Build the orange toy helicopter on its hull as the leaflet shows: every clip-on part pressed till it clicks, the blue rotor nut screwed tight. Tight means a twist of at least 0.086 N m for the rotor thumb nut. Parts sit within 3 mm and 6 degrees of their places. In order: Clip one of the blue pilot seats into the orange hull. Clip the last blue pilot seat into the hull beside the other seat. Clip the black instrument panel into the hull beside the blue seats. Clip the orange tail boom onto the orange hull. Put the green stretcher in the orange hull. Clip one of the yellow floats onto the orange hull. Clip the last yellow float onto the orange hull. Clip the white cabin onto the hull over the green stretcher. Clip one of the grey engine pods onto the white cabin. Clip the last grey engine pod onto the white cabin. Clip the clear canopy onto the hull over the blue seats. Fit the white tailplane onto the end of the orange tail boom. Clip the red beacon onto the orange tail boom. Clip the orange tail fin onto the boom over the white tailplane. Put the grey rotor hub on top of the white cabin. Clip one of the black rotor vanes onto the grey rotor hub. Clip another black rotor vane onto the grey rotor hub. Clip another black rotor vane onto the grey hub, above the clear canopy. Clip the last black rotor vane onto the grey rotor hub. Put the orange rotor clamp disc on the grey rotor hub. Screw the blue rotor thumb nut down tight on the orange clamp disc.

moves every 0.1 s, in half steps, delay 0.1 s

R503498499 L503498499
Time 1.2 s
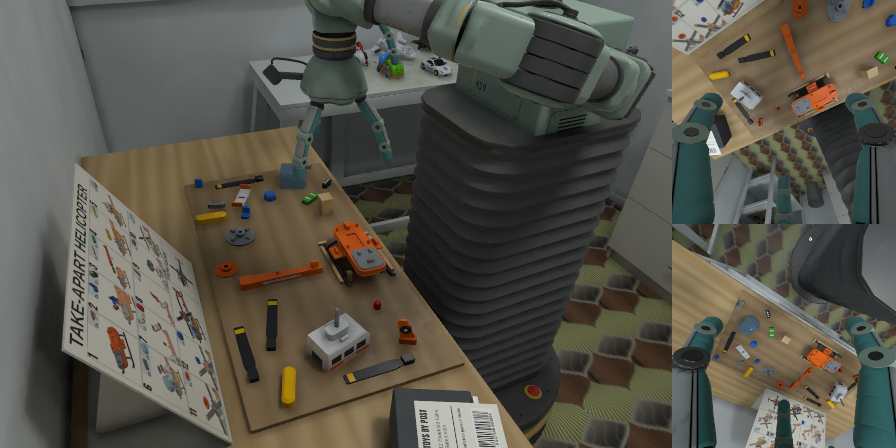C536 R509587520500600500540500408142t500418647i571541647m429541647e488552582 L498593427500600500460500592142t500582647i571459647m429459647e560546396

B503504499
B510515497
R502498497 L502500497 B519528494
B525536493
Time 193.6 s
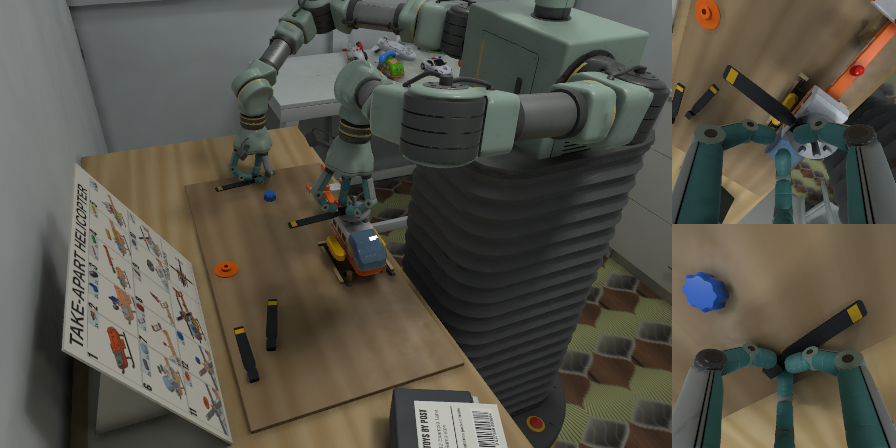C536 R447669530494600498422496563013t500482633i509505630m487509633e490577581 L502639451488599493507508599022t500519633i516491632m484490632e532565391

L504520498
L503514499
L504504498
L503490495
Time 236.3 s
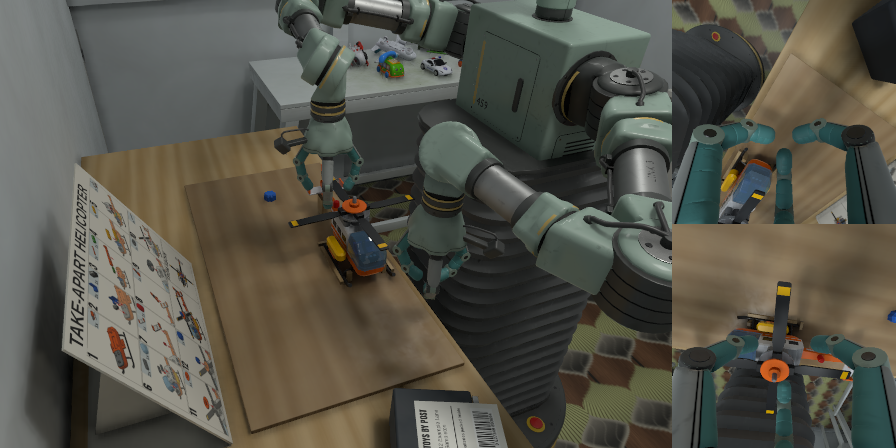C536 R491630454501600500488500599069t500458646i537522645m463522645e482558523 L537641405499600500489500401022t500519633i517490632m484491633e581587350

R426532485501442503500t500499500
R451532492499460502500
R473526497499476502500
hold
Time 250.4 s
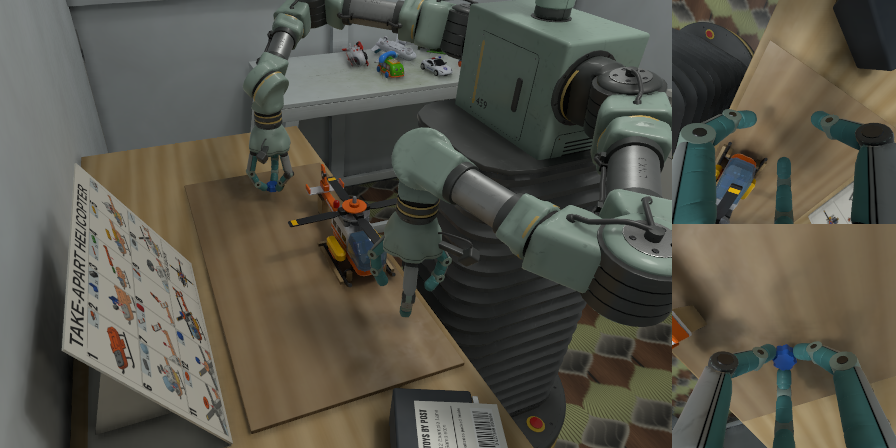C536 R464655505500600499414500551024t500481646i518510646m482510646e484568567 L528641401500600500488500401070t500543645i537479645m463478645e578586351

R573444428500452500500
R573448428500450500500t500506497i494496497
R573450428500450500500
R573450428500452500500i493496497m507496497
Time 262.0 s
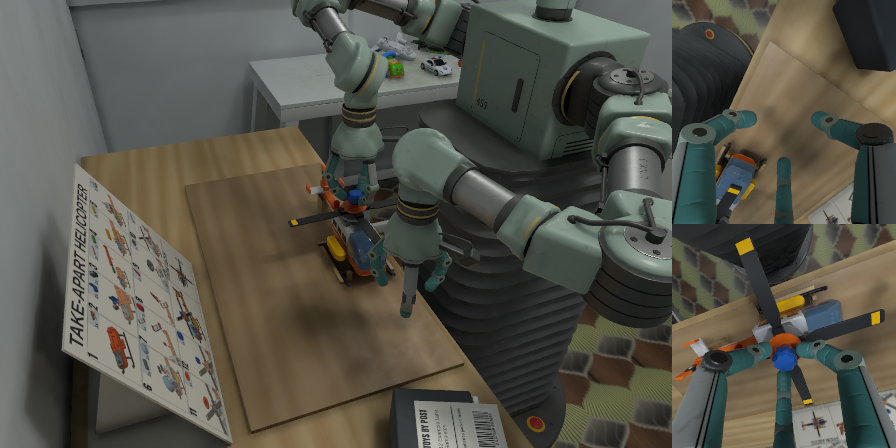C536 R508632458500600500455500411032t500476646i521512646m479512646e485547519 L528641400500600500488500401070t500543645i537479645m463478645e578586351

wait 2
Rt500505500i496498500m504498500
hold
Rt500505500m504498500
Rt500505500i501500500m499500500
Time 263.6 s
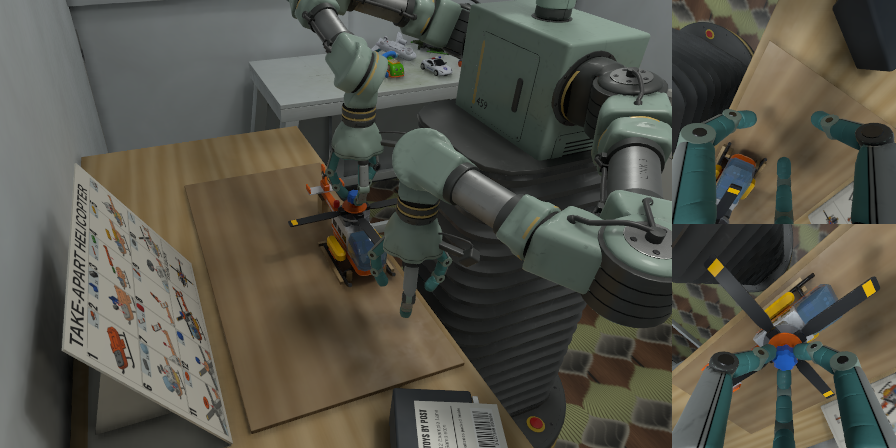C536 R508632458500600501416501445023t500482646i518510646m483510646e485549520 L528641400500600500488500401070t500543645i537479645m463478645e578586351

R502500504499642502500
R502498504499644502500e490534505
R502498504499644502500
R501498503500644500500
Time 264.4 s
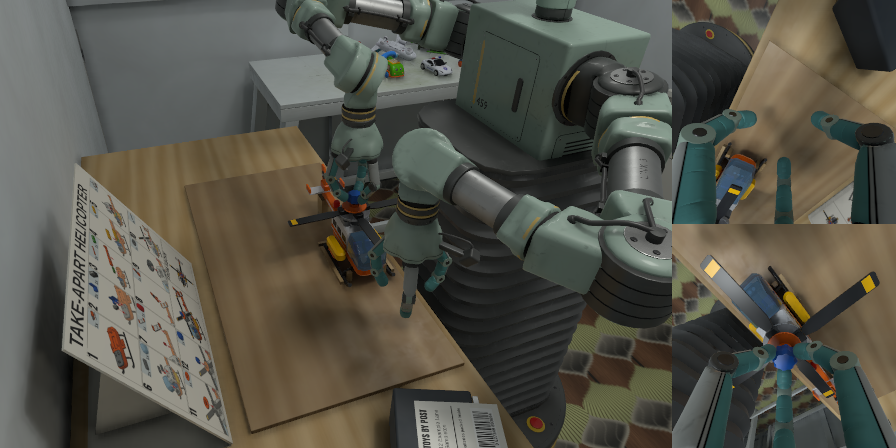C536 R508633458500600500449500586023t500482646i518510646m483510646e482558521 L528641400500600500488500401070t500543645i537479645m463478645e578586351

R502498504499644502500
R502500504500644500500
R502500504500644500500
R502500504500644500500
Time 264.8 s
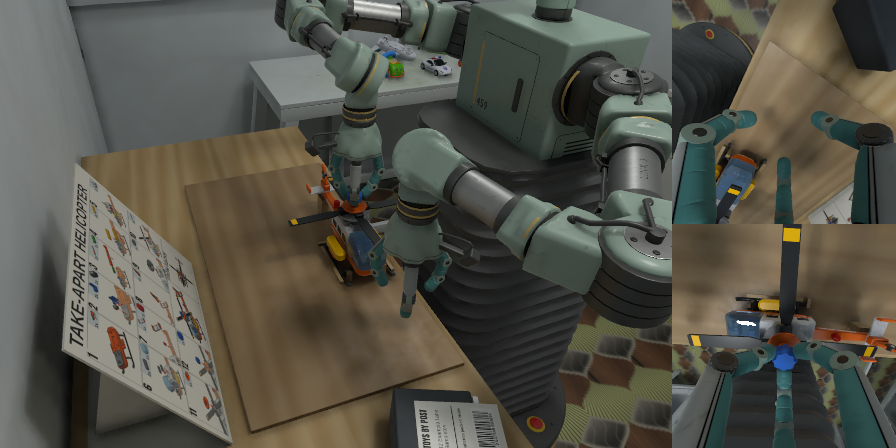C536 R508633458500600500528500596023t500481647i518510646m483510646e481563522 L528641400500600500488500401070t500543645i537479645m463478645e578586351

R502500504500644500500
R502500504500644500500i492498497m507495497
R502500504500644500500
R502500504500644500500
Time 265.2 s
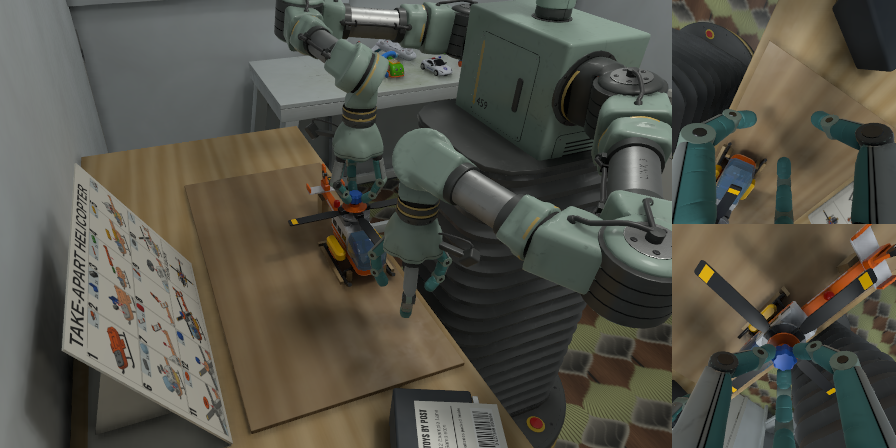C536 R508633458499600500589501546023t500481647i518510646m483510646e480569522 L528641400500600500488500401070t500543645i537479645m463478645e578586351

R502500504500644500500
R502500504500644500500
R501500503500644500500
R501500503500644500500
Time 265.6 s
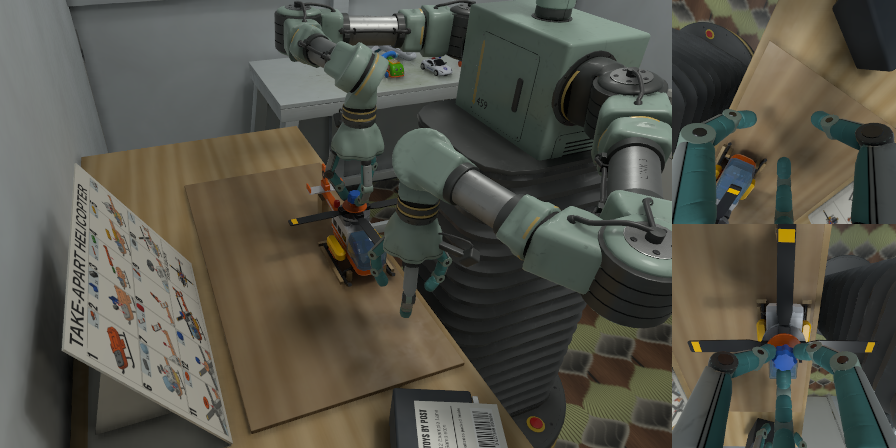C536 R508633458499600500597501476023t500481647i518510646m482510647e480574522 L528641400500600500488500401070t500543645i537479645m463478645e578586351

R502500504500634500500
R503500502500618500500
R503500502500586500500
R503500502500552500500
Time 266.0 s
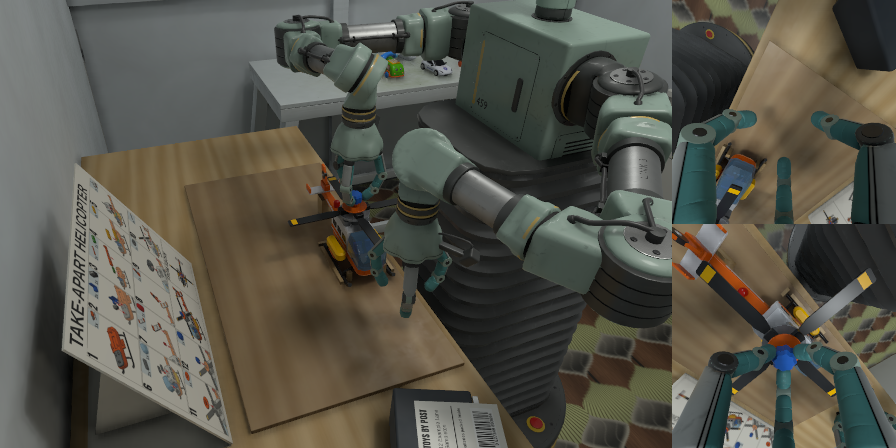C536 R508633458500600500552501414023t500481646i517511646m482510647e480581521 L528641400500600500488500401070t500543645i537479645m463478645e578586351

Ri494496497m508496496
hold
hold
hold
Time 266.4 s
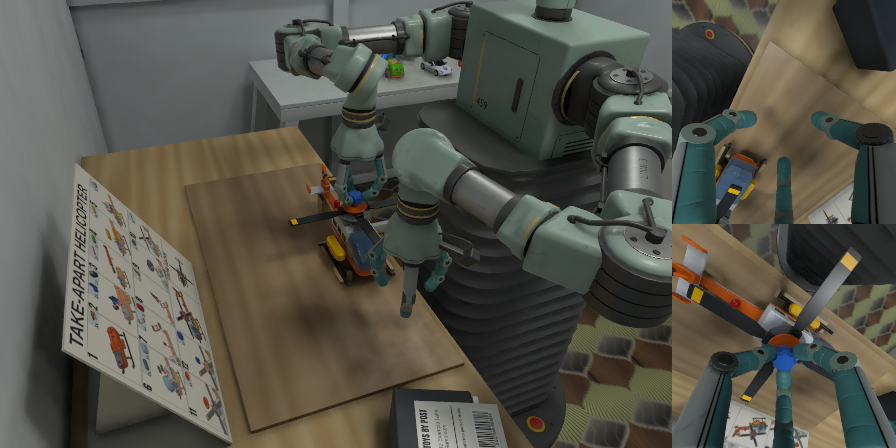C536 R508633458500600501542501409024t500481646i518510646m482510646e480582521 L528641400500600500488500401070t500543645i537479645m463478645e578586351

R502498501500498500500t500505498i495497499m506497498
Rt500502499i498499499m502499499
Rt500499500i501500500m499500500
Rt500498500i502501500m498501500
Rt500497500i503502500m498502500
hold
Ri500500499m499501500
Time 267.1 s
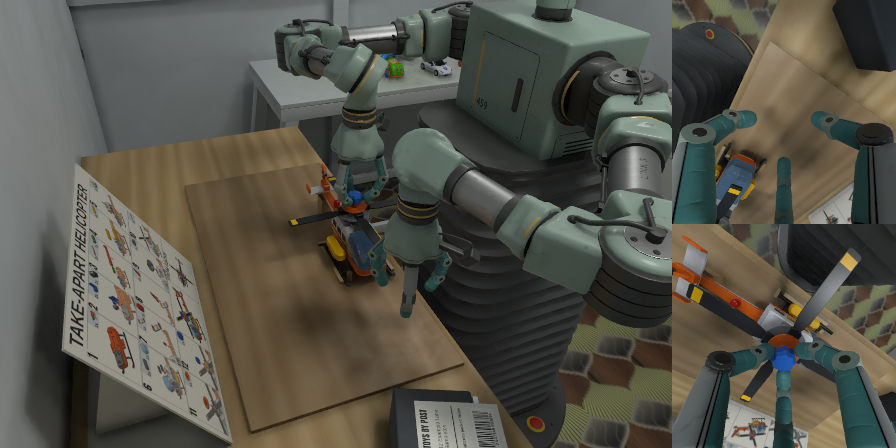C536 R509633458500600501543501410030t500478647i520512646m479512646e480582521 L528641400500600500488500401070t500543645i537479645m463478645e578586351

R501498503t500498500i500500501
R501498503500496500500i500500501
R502498504500472500500
R501498506500444500500
R501496506500408500500i501500500
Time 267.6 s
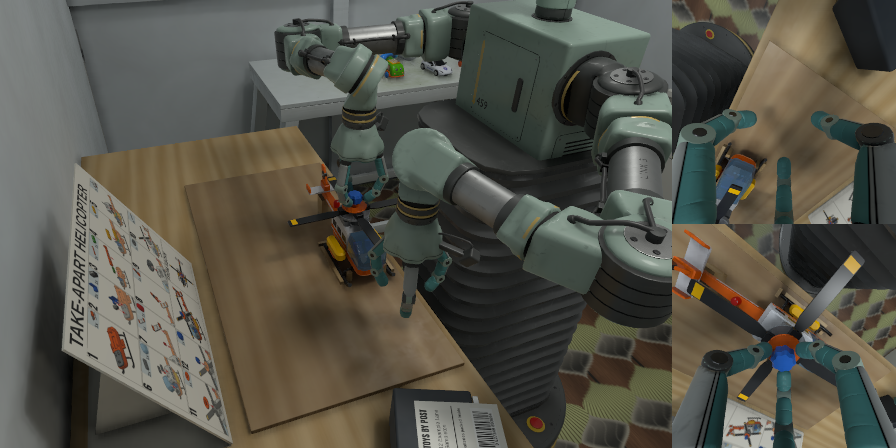C536 R509633458500600501554501416032t500476647i521512647m479512647e480581521 L528641400500600500488500401070t500543645i537479645m463478645e578586351

R501498503500382500500
R501496503500366500500
R501498503500360500500
R501498503500356500500
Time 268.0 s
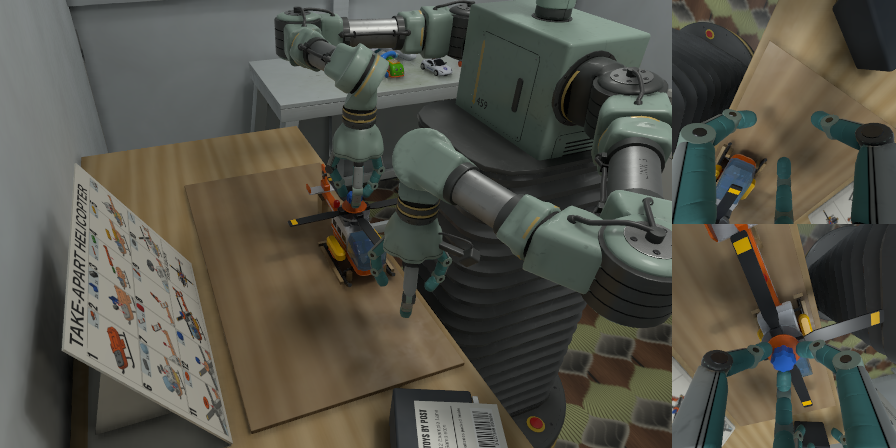C536 R508633458499600501596501471032t500476647i521512647m479512647e480574522 L528641400500600500488500401070t500543645i537479645m463478645e578586351

R502498504500356500500
R502496504500356500500
R502496504500356500500
R501496503500356500500
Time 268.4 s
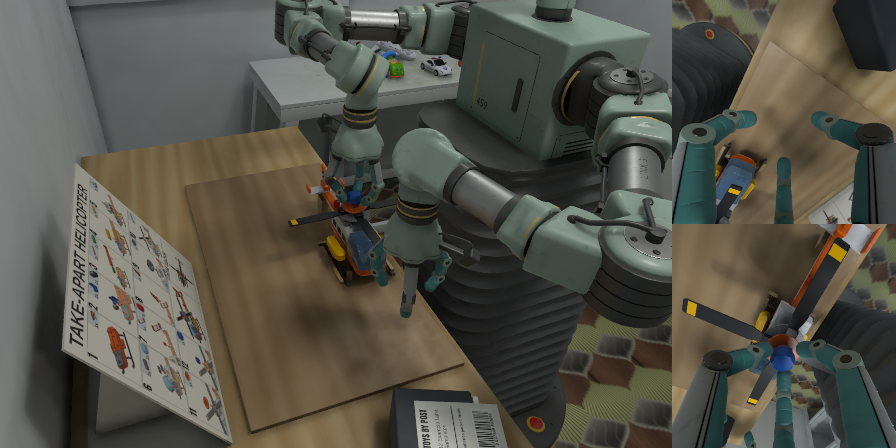C536 R508633458499600500587501549032t500476647i521512647m479512647e480567522 L528641400500600500488500401070t500543645i537479645m463478645e578586351

R501498503501356498500
R501498503501356498500
R502498501500356500500
R502498501498356499500
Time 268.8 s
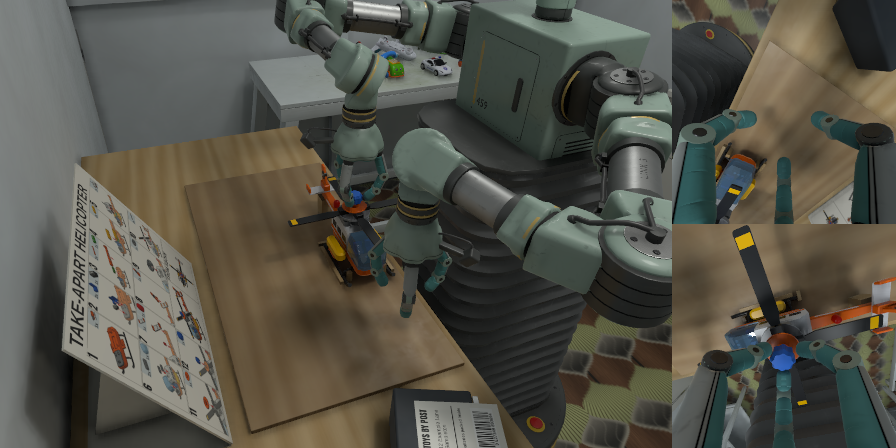C536 R508633458499600500524500597032t500476647i521512647m479512647e481561522 L528641400500600500488500401070t500543645i537479645m463478645e578586351

R502498504498356499500
R501496503500356500500
R501498503500354500500
R502498501500354500500
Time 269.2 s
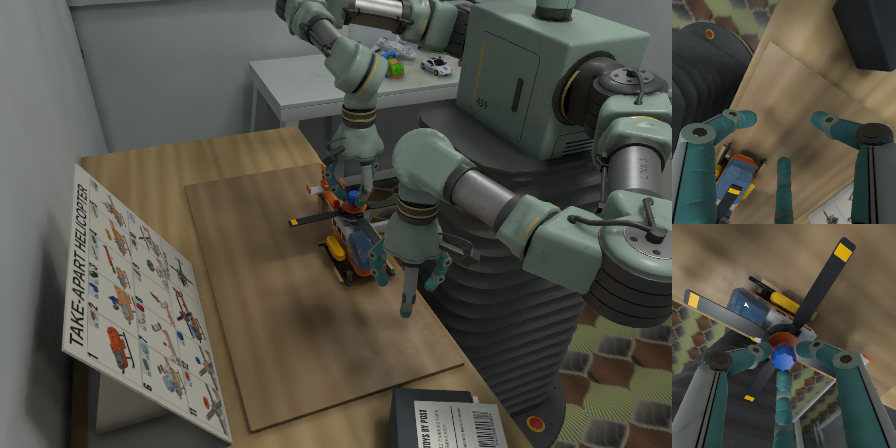C536 R508633458500600500445500584032t500476647i521512647m479512647e482556521 L528641400500600500488500401070t500543645i537479645m463478645e578586351

R502498501500356500500
R502498504500356500500
R501496503500356500500
R502498504501356498500
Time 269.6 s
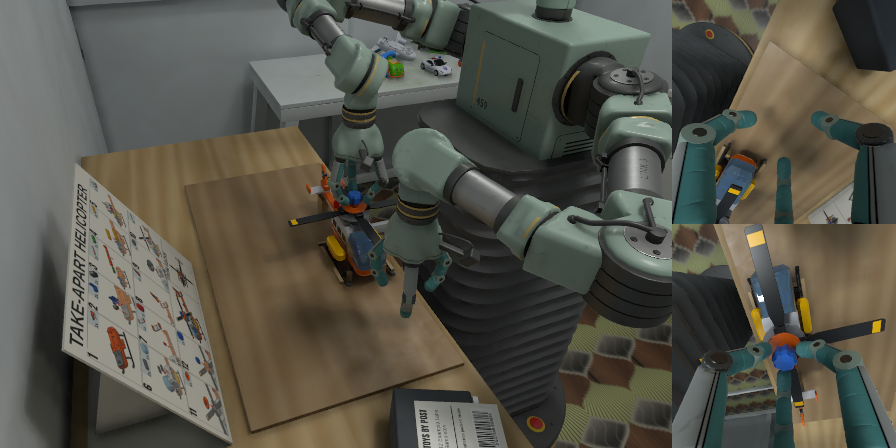C536 R508633458500600500401500517032t500476647i521512647m479512647e483552520 L528641400500600500488500401070t500543645i537479645m463478645e578586351

R501496503500356500500
R501498503500356500500
R501498503500358500500
R503498502500372500500
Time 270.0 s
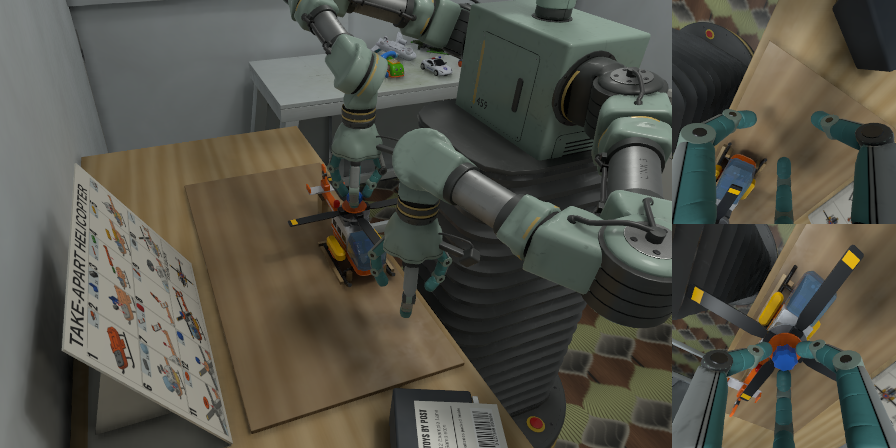C536 R508633458500600500420500440032t500476647i521512647m479512647e485549520 L528641400500600500488500401070t500543645i537479645m463478645e578586351

R502498504500396500500
R501498503500432500500
R501498503
R501498503500486500500
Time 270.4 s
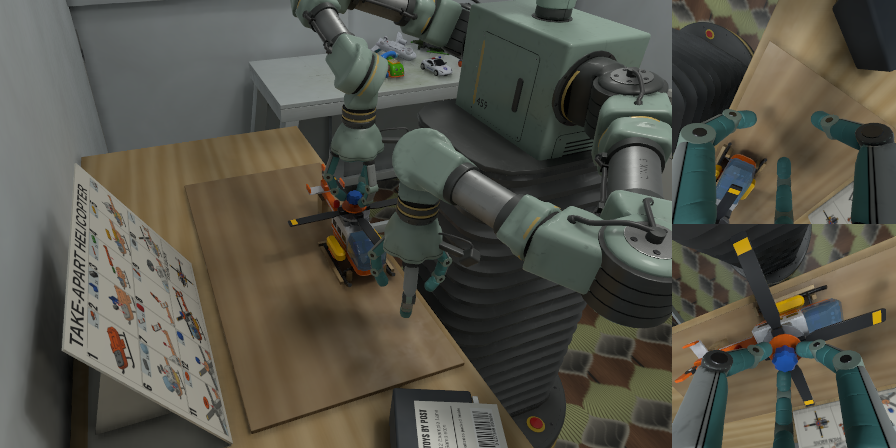C536 R508633458500600500455500411032t500476647i521512647m479512647e485547519 L528641400500600500488500401070t500543645i537479645m463478645e578586351

hold
hold
hold
Rt500505500i495498500m504498500
hold
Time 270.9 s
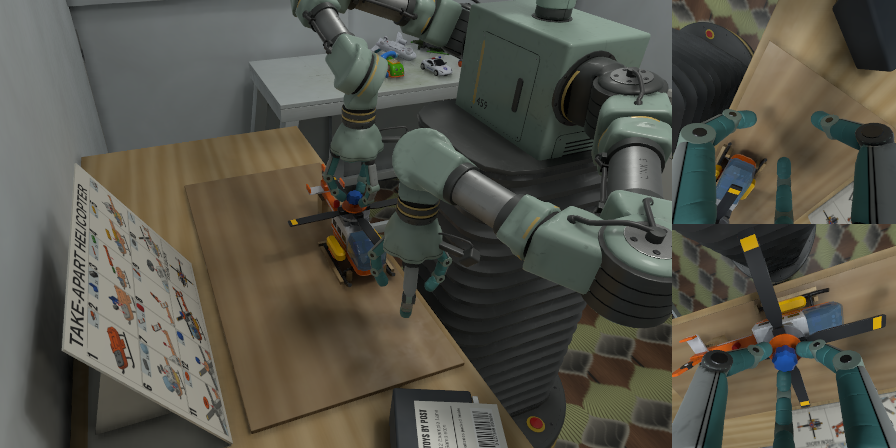C536 R508633458500600500457500410030t500477647i521512647m480512647e485547519 L528641400500600500488500401070t500543645i537479645m463478645e578586351

Rt500505500i495497500m504498500
Rt500505500i499499500m500500499
Rt500501499i497498498m502499499
Rt500504498i493496496m507496497
Rt500506497i489494495m511494496
Rm510495496
R502496504500514500500i490495496m509495496
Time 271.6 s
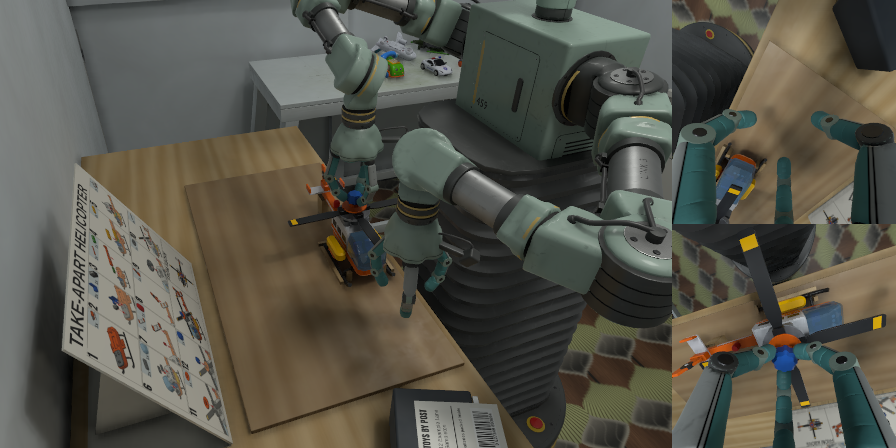C536 R508633458500600500457500410023t500481646i518510647m482510646e485547519 L528641400500600500488500401070t500543645i537479645m463478645e578586351

R502496504500540500500
R502498504500574500500
R501498503500606500500
R502498501500628500500
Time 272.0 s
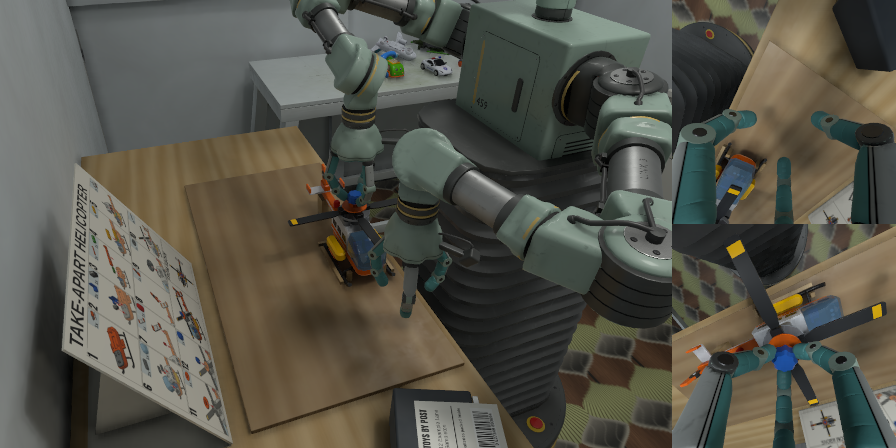C536 R508633458500600500436500424023t500482646i518510647m482510646e485548519 L528641400500600500488500401070t500543645i537479645m463478645e578586351

R502498501500638500500
R502498504500642500500
R502498504499644502500
R502498504499644502500
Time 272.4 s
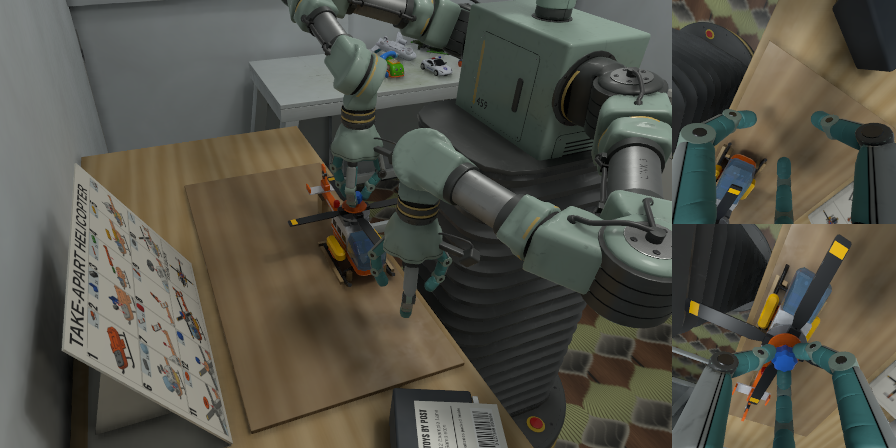C536 R508633458501600500401501490023t500482646i518510647m482510646e484552520 L528641400500600500488500401070t500543645i537479645m463478645e578586351

R502498504499644502500e489532510
R502498504500644500500
R501498503500644500500
R501498503500644500500
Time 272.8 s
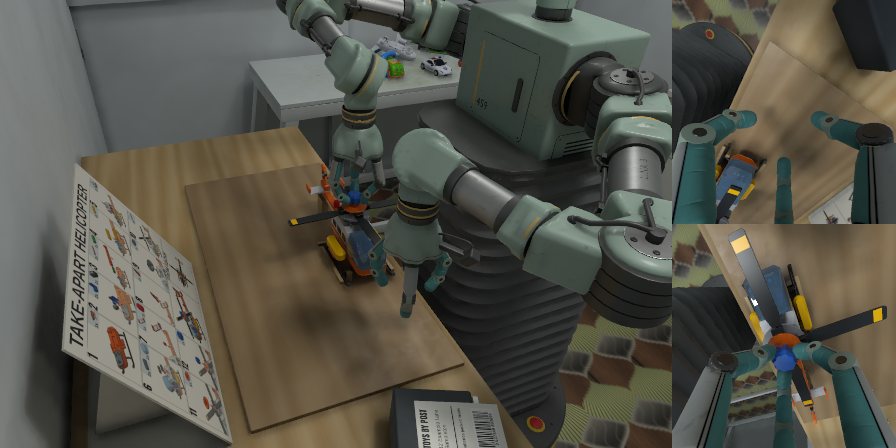C536 R508633458500600500418500557023t500482646i518510647m483510646e482555521 L528641400500600500488500401070t500543645i537479645m463478645e578586351

R502498504500644500500
R502498504499644502500
R502498504499644502500
R502498504499644502500
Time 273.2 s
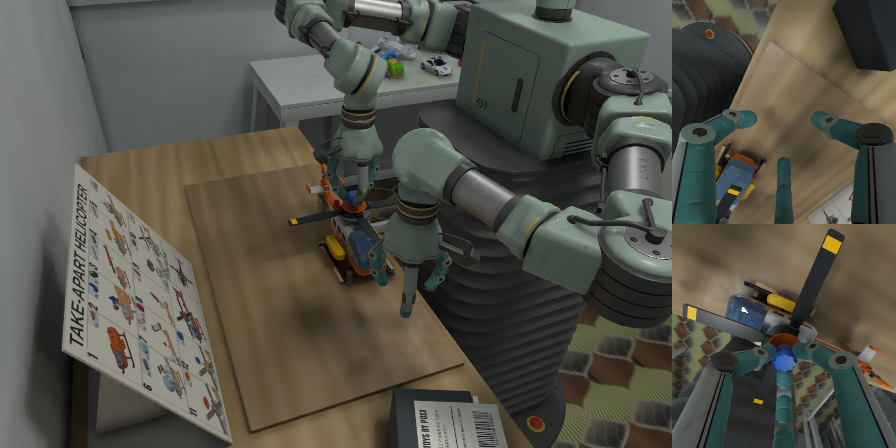C536 R508633458500600500496500600023t500481646i518510647m483510646e481561522 L528641400500600500488500401070t500543645i537479645m463478645e578586351

R502498501500644500500
R501498503500644500500
R501498503500644500500
R502498504500644500500t500507497i490497496m507495497
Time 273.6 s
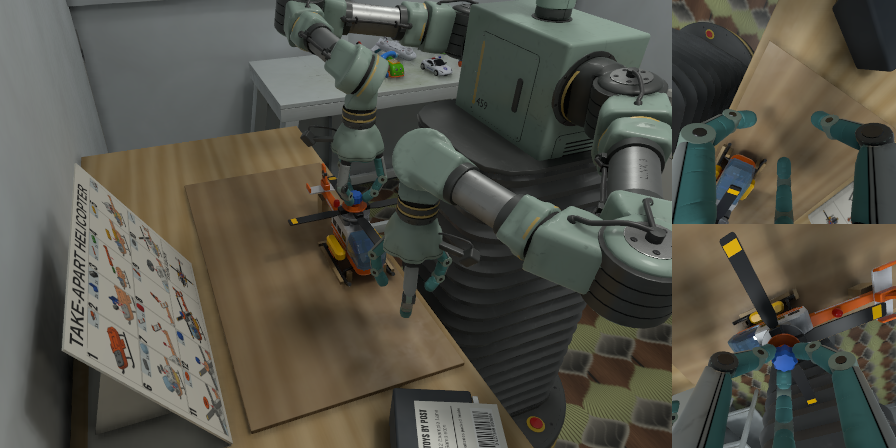C536 R508633458499600500570500572023t500481647i518509647m482510646e480567522 L528641400500600500488500401070t500543645i537479645m463478645e578586351

R503498502500644500500
R503498502500644500500
R502498501499644502500
R502500501499644502500
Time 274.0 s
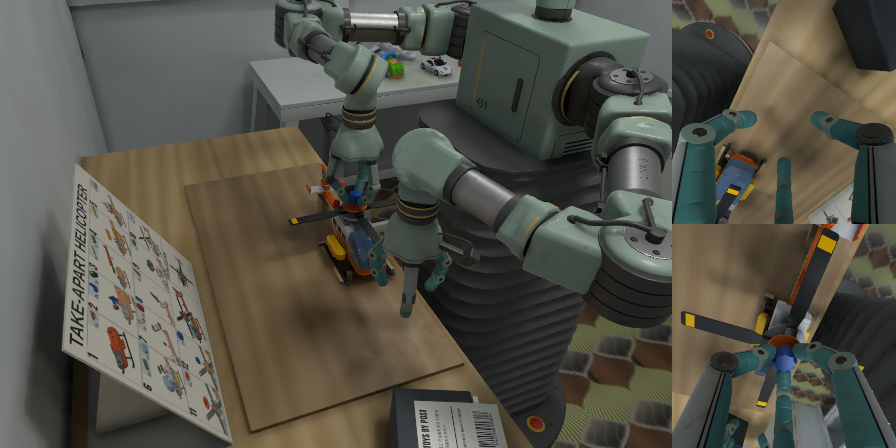C536 R508633458500600500600500498023t500482646i517510647m482510646e480573522 L528641400500600500488500401070t500543645i537479645m463478645e578586351

R502500501500644500500
R503498502500634500500
R502498504500616500500
R502498504500586500500
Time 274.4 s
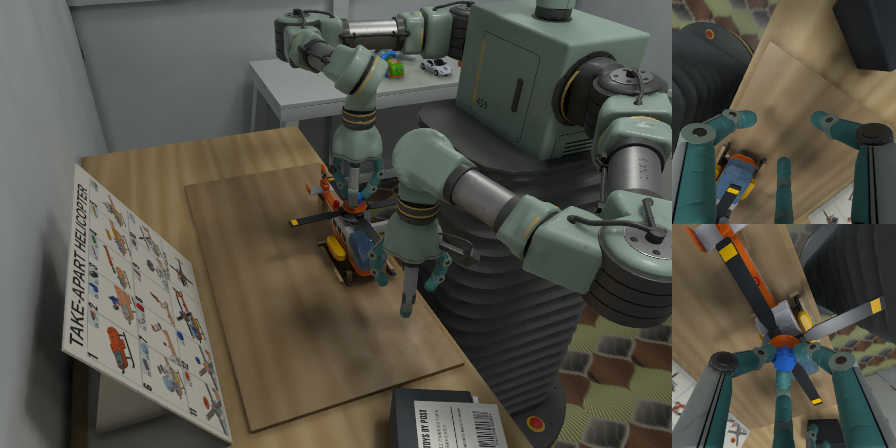C536 R508634458500600501569501428023t500481646i517510647m482510647e480579522 L528641400500600500488500401070t500543645i537479645m463478645e578586351

R502498504500550500500
R502498504500524500500t500505498i493496497m508497497
Ri494496498m507498498
hold
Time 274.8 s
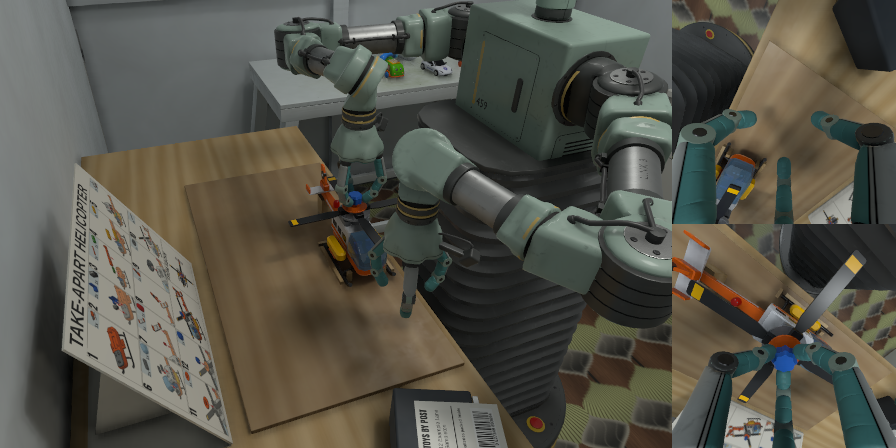C536 R508634458500600501545501411023t500481646i517510647m482510647e480581521 L528641400500600500488500401070t500543645i537479645m463478645e578586351

Rm506497497
Rt500503499i495498498m505497498
Rt500501499i498499499m502499499
Rt500499500i501500500m499500500
Rt500498500i502501500m498501500
Rt500497500i503502500m498502500
Rt500497500i503502500m498502500
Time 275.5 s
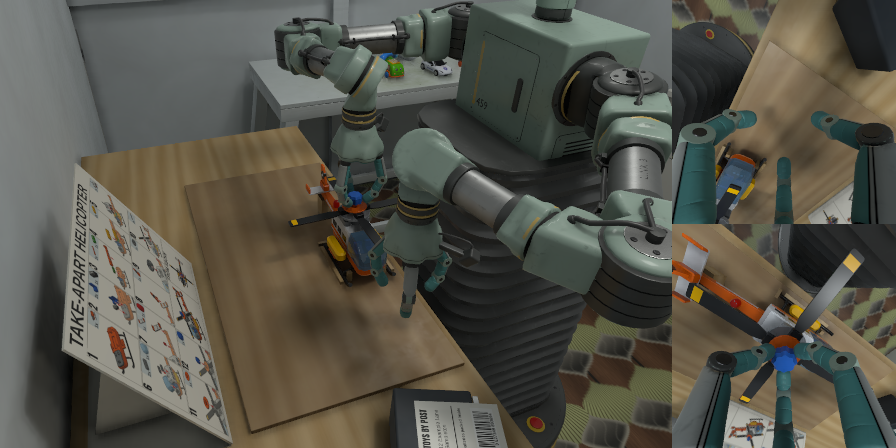C536 R508634459500600501545501411029t500479647i519511647m479512647e480581522 L528641400500600500488500401070t500543645i537479645m463478645e578586351

hold
Rt500498500
R502498501500494500500
R502498501500472500500m501500500
R501498503500444500500
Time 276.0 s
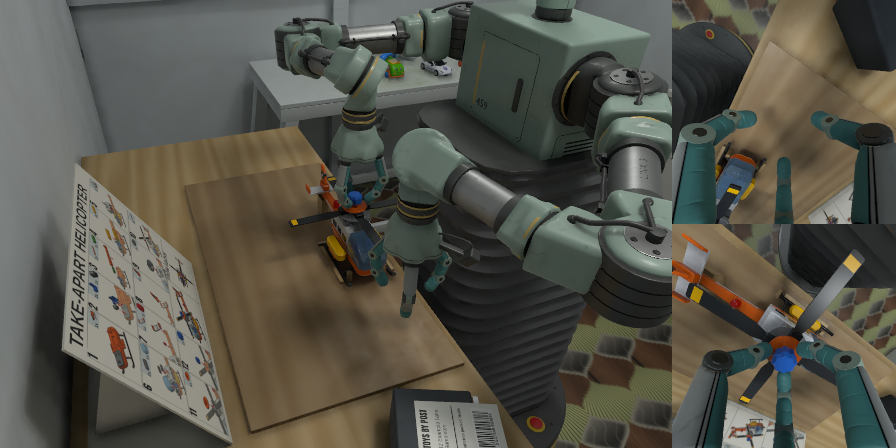C536 R509634459500600501546501411033t500476647i521513647m478513647e480581521 L528641400500600500488500401070t500543645i537479645m463478645e578586351

R501496503500410500500i500500499e499478502
R501496503500384500500
R501496503500368500500
R501498503500362500500
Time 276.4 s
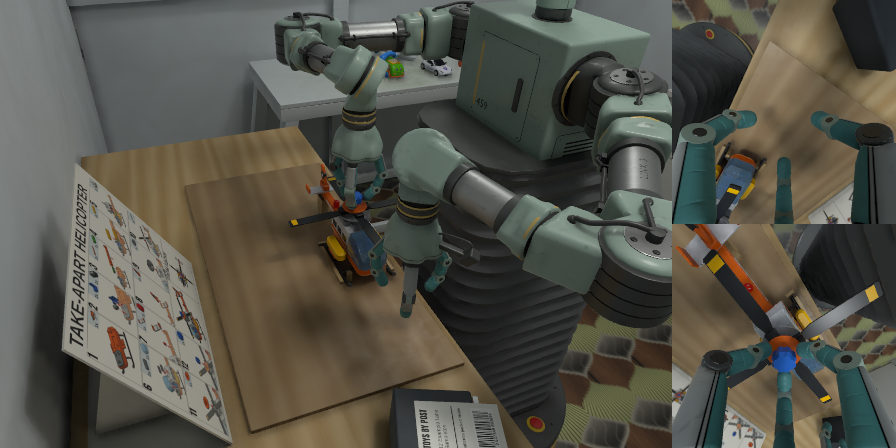C536 R508634458499600501584501445033t500476647i521513646m479513647e480576522 L528641400500600500488500401070t500543645i537479645m463478645e578586351

R502498504498360499500
R502498504500360500500
R502498504500358500500
R501496503500358500500
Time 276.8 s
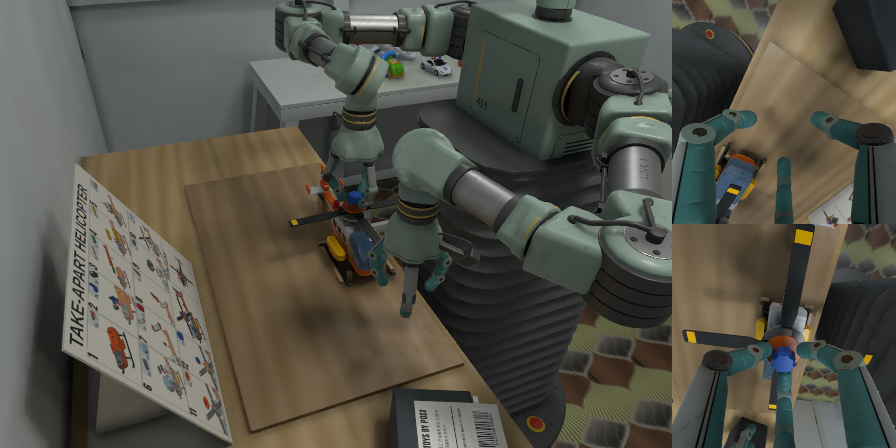C536 R508634459499600500598501521033t500476647i521513646m479513647e480570522 L528641400500600500488500401070t500543645i537479645m463478645e578586351

R501496503500358500500
R501498503501358498500
R501498503501358498500
R501498503500360500500
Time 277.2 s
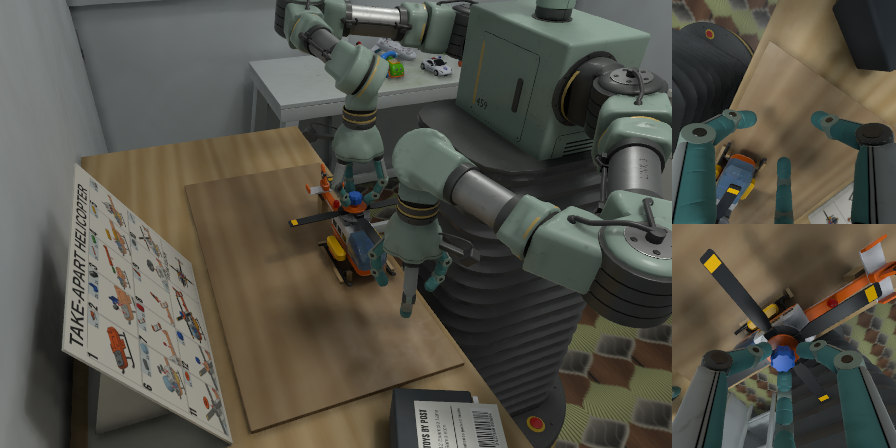C536 R508634459499600500553500585033t500476647i521513646m479513647e481563522 L528641400500600500488500401070t500543645i537479645m463478645e578586351

R502498501498360499500
R502498504498358499500
R501496503500358500500
R501496503500358500500
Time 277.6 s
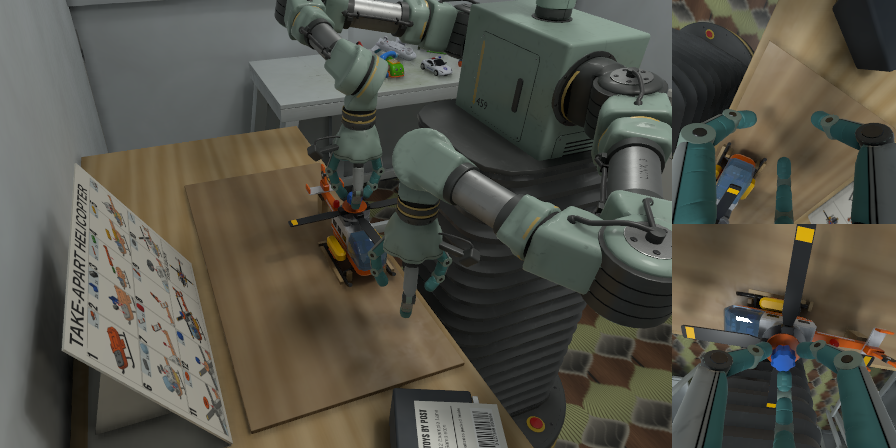C536 R508634459500600500476500597033t500476647i521513646m479513647e482558522 L528641400500600500488500401070t500543645i537479645m463478645e578586351

R502498501500358500500
R502498501500358500500
R502498504501358498500
R501496503500358500500
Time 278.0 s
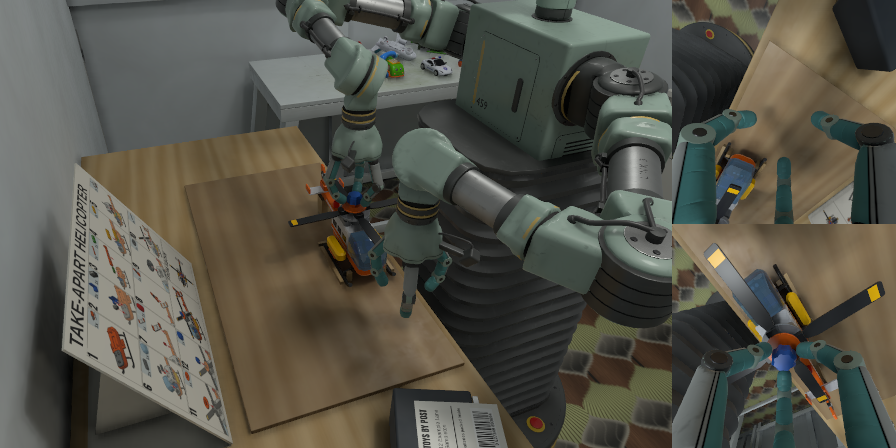C536 R508634458500600500413500550033t500476647i521513646m479513647e483554521 L528641400500600500488500401070t500543645i537479645m463478645e578586351

R502498504501358498500
R501498503500358500500
R501498503500358500500
R501498503500362500500
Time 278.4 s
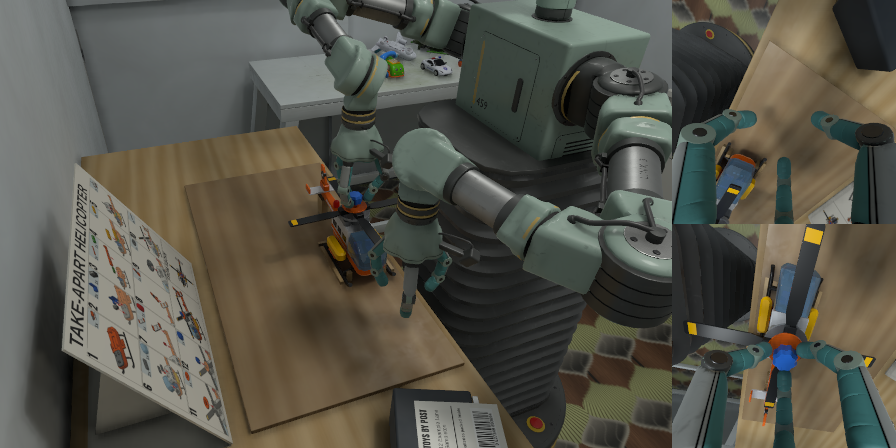C536 R508634459500600500404500472033t500476647i521513646m479513647e484550520 L528641400500600500488500401070t500543645i537479645m463478645e578586351

R502496501500376500500
R502498504501398498500
R502498501500434500500
R501498503500466500500
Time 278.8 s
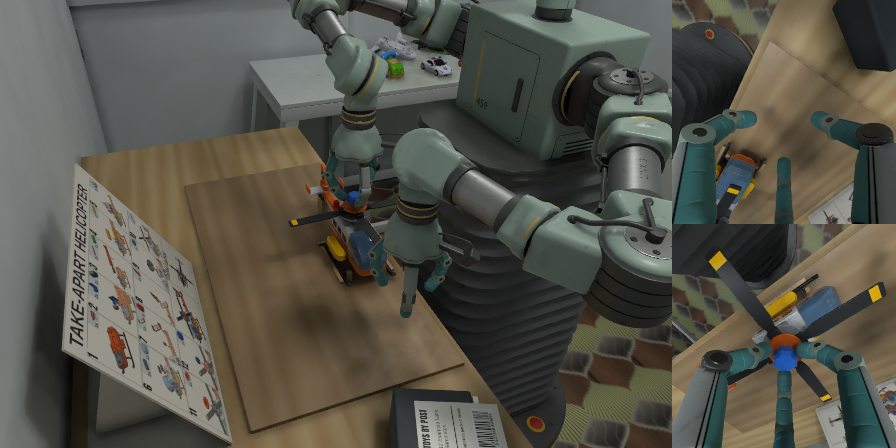C536 R508634459500600501442500418033t500476647i521513646m479513647e485548519 L528641400500600500488500401070t500543645i537479645m463478645e578586351

hold
R502498504500496500500
hold
hold
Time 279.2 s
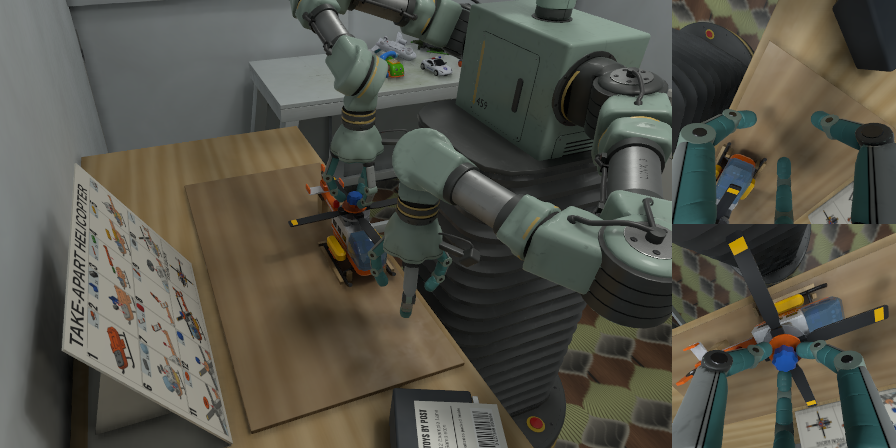C536 R508634459500600501450500413033t500476647i521513646m479513647e485548519 L528641400500600500488500401070t500543645i537479645m463478645e578586351

Rt500505500i497498500m505497500
hold
Rt500505500i496498500m505497500
Rt500505500i496498500m501499499
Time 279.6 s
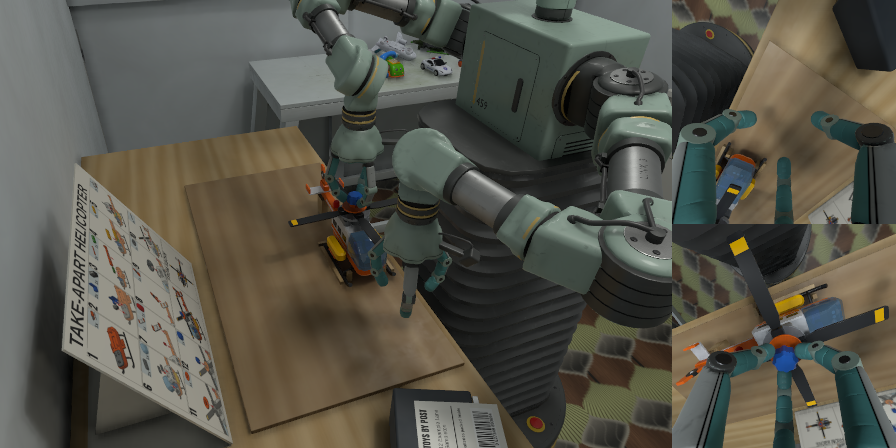C536 R508634459500600501450501413025t500481647i518511647m482511647e485548519 L528641400500600500488500401070t500543645i537479645m463478645e578586351

Rt500501500i500499500m502498499
Rt500504498i496497498m507496497
Ri495496497m508495496
hold
R501496503500514500500t500504498i495497498m507496497
R501496503500540500500
R502496504500574500500
R503498502500606500500
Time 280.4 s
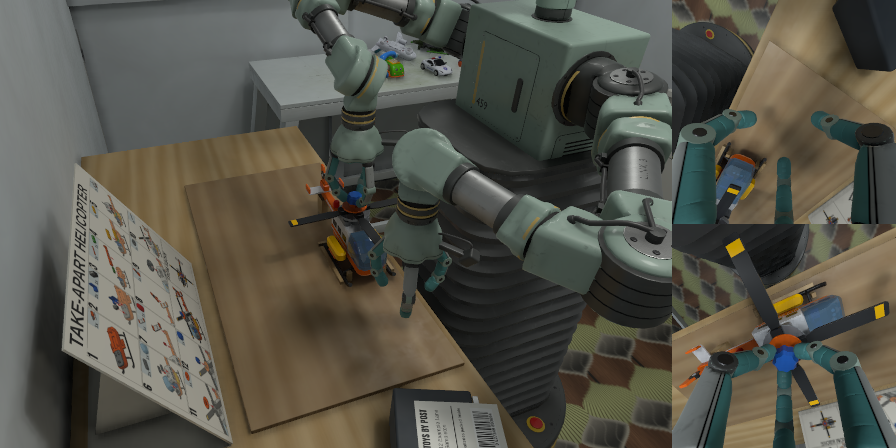C536 R508634459500600501440501420023t500481646i518510646m483510647e485548519 L528641400500600500488500401070t500543645i537479645m463478645e578586351

R502498501499628502500
R502498501499640502500i493498497
R501498503499644502500t500505498m507495497
R501498503499644502500t500506497i492497496
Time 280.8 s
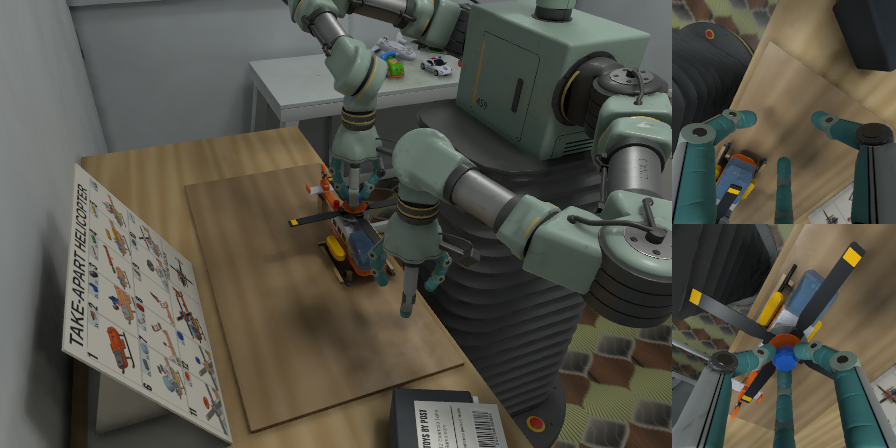C536 R508634458500600501405500468023t500481646i518510646m483510647e484550519 L528641400500600500488500401070t500543645i537479645m463478645e578586351

R501498503500644500500i492497496m508495496
R502498504500644500500
R501496503499646502500
R502496504499646502500
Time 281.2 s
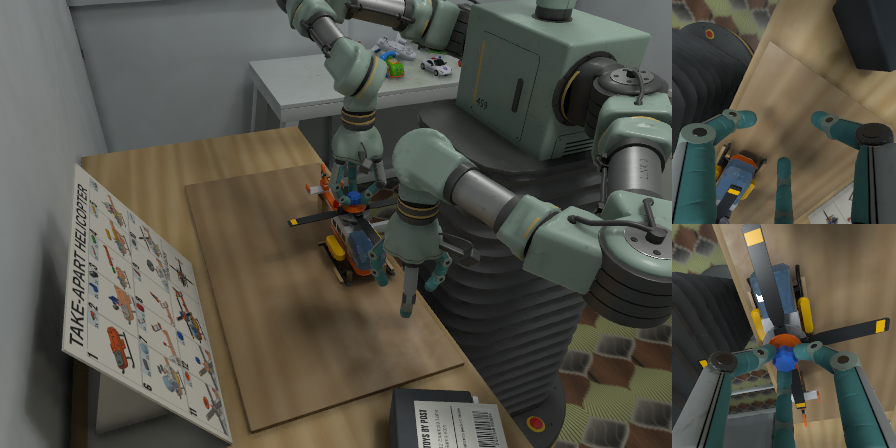C536 R508634458500600500417500556023t500481646i518510646m483510647e482555521 L528641400500600500488500401070t500543645i537479645m463478645e578586351

R501496503499646502500
R502498504500644500500
R501498503499644502500
R502498504499644502500
